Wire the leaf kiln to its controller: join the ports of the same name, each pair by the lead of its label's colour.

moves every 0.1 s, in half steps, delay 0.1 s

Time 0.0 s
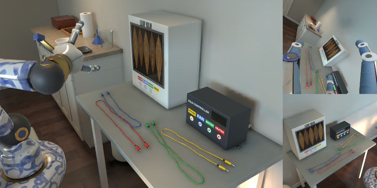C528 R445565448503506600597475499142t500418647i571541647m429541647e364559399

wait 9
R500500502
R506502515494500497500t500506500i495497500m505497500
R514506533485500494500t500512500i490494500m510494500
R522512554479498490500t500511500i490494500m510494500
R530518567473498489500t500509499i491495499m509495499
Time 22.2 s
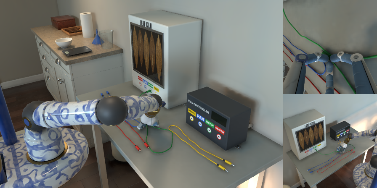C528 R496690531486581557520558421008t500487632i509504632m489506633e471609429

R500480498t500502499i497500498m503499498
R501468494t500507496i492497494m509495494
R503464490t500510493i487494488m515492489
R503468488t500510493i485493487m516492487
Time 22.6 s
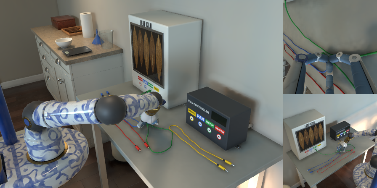C528 R496686531486581557520558421005t500489631i507502632m488506633e470607428

R503478490t500508495m516493488
R501488494
hold
Rt500508495i484493487
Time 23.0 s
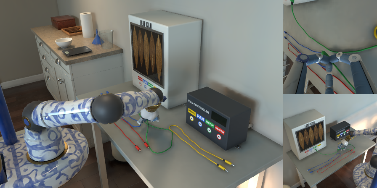C528 R497681529486581557520558421002t500492630i507502632m490503632e468605426

hold
hold
hold
hold
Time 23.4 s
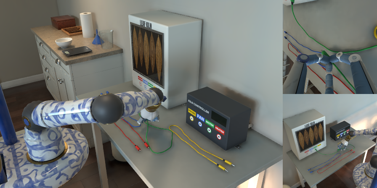C528 R497681529486581557520558421002t500492630i507503633m490503632e468605426

hold
Rt500508495
hold
hold
R505480489500506500500m516493488e489478493
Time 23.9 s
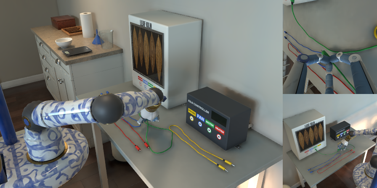C528 R497681529486581557520558421002t500492630i507503633m490504632e468605426

R512460477502514500500i484492487m515493488
R527450457502526500500i485493488m515494489
R546452439504538502500t500507496
R561468431506548501500
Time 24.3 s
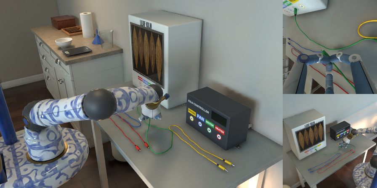C528 R502672522495580559508559420001t500492630i507503633m490503633e463599421

R567488430506554499500
R565498433504554500500
R563500435504556500500
R561502437506556497500
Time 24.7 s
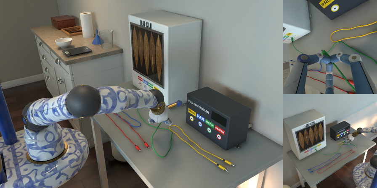C528 R516670506519578560476563426001t500492631i507503633m490504633e454592414

R563502435504556496500i485493488m514494489
R565506433504556496500
R567510434504556498500
R574518444502552498500
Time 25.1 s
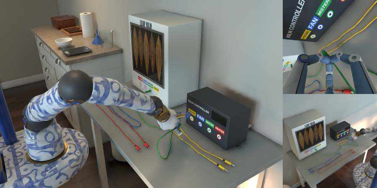C528 R531670492544574550450567445001t500492631i507503633m490504633e449582417

R580524461500544496500
R573524488500532496500
R561522509498520496500
R544518517498510498500
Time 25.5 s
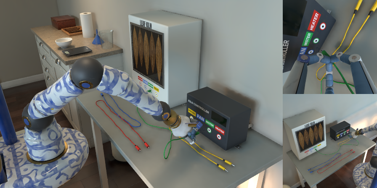C528 R548675485559572537438569463001t500492631i507503633m490504633e455578432

R528514517
R513508511
hold
hold
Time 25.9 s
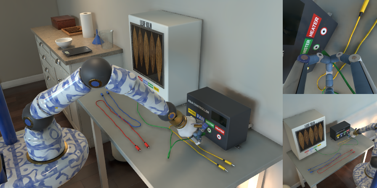C528 R554677488560572535437569465001t500492631i507503633m490504633e460581439

R500500500
hold
R505498506500502498500
R509496513502502496500
R514496517
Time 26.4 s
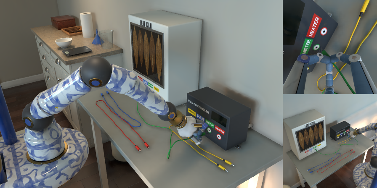C528 R554677488560572534437569465001t500492631i507503633m490504633e461580441

R516498516500500498500
R514500515
R509504511
R507506507
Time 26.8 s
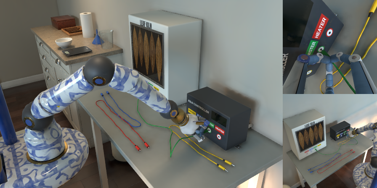C528 R557676492562571535438571465001t500492631i507503633m490504633e462581444

R505506508
R507504507
R511502507
R511500507
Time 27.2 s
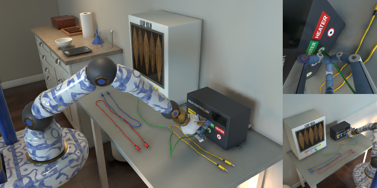C528 R559678493562571534438571465001t500493631i507503633m490504633e464583446

hold
hold
hold
R509496507t500507495i483491486m516492487
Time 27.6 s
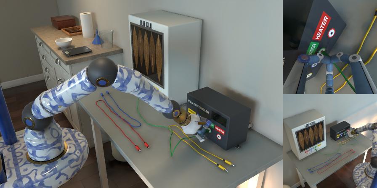C528 R560678494562571534438571465001t500493630i507504633m490504633e464583446

R513494513t500508495
R516496514502500498500
R520498514t500507495m517491486
R520500514i483489485
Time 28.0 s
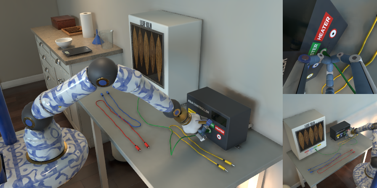C528 R560677495562570535438571466001t500494630i507505633m490505633e465584446

R520498514
hold
hold
R511498509
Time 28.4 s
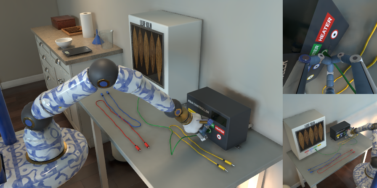C528 R561677495562571534438571466001t500496629i507506633m490507633e465585447

R505498506m517489487
R500498502
R496498500
Ri482489485
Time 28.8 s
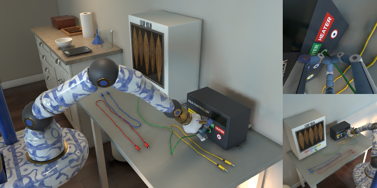C528 R561677495562570535439571466001t500494630i508505634m491505633e465584446

Rt500507495
R500498502
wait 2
R498498500t500503497i488493489m511494490
Rt500494501i500500496m501500496
Rt500488503i508505499m494505499
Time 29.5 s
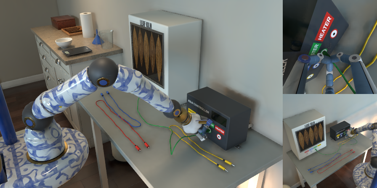C528 R561677495562570535439571466001t500494630i508504634m491504634e465583446

Rt500488503i509506500m492506500
Rt500492501i509506500m492506501
Rt500497500i504503500m496502500
Ri501501500m499501500
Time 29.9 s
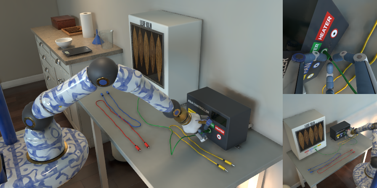C528 R560677495562570535439571466021t500481633i516509633m484509633e464583446

hold
R498500498
R494496497
R483482492
R470468487496500500500
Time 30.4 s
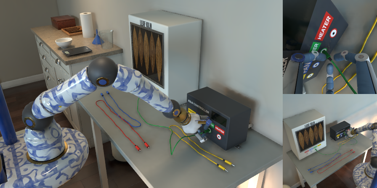C528 R560677495562570535439571466023t500480633i517510632m483510632e464583446

R448456484481502496500
R430452484467502492500e425404625
R431462495461502492500e422424653
R440478503461504496500e428458651
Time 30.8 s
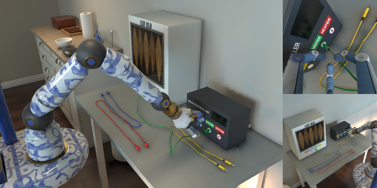C528 R549669491565572525441569457023t500481633i517510632m483510632e453568459

R445486508462504498500e429480645
R441488514458502499500
R438492519454502503500
R432498524451502507500
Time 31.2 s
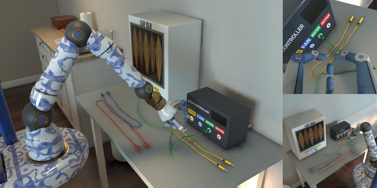C528 R535666492567574504441556441023t500481633i517510632m483510632e437562489

R424502526447502516500e431516584
R415504529444502524500e452504537
R409506528445502532500
R403508531450500540500
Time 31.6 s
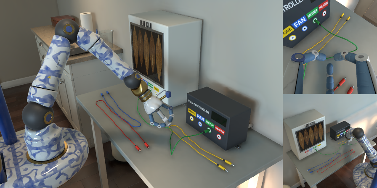C528 R516667497555578471436518426023t500481633i517510632m483510632e422564507

R403512529462498542500
R408516522472498541500e513502494
R434530507482500534500e526510499
R463546492489500525500e538518502
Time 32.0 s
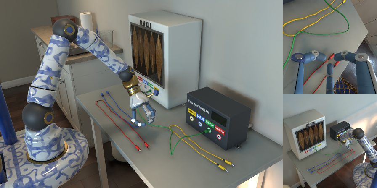C528 R497670502536581453437483424023t500481633i517510632m483510632e422564506

R487544487494500515500e534518502
R498532486497500508500e525514505
R501516492
hold
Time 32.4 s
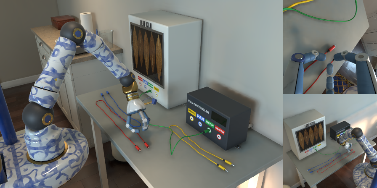C528 R492678499526581448440471425023t500481633i517510632m483510632e429567507

hold
hold
R507508489502502500500
R512520477502506500500
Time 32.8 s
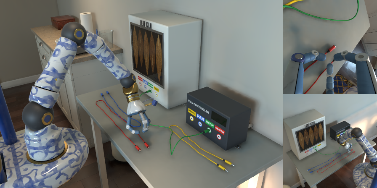C528 R492679499525582448440471425023t500481633i517510632m483510632e429568507

R513528470502508500500
R509532475500506500500e532516495
R506530483500504500500
R505528487
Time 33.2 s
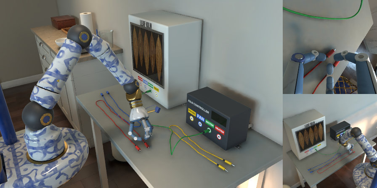C528 R495685493522582447436471428023t500481633i517510632m483510632e434570507

R502520496
R500514498
hold
R500504498
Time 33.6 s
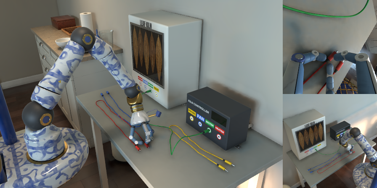C528 R495689492523582448436472428023t500481632i517510632m483510632e437573508

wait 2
Rt500505500i496498500m504497500
hold
Ri496497500m504497500
Rt500503501i496497500m504497500
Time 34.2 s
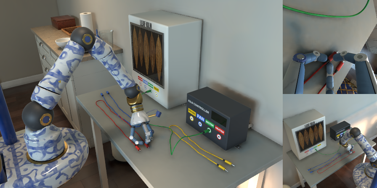C528 R495689492523582448436472428016t500485632i514508633m486508633e437573508

Rt500503501i496497500m504498500
Rt500504501i496498500m504498500
Rt500504500i500501500m501500500
Rt500502498i497498498m504498497
